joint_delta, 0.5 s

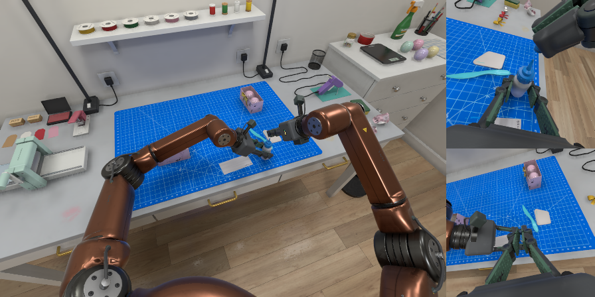R joints 87 30 -36 72 -113 78 0, 771 94 925, 40 49 -77, 77 -64 0, 8. L joints 62 54 -38 87 -99 51 -15, 775 102 799, 51 -57 -64, -74 -67 0, 35. Torso joints 201. Camera 222 34 1489, 55 27 -79, 44 -90 0

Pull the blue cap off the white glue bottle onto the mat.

R504504504483507500482493 L500500500500500500500495
